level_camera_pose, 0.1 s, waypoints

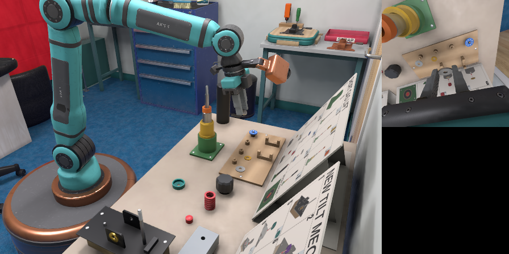R 152 445 889, 21 97 -9, 54 -4 84, 28. Camera 606, -2 50 87, 100 3 0
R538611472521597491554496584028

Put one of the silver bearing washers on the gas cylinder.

R530597472532593485549497587001
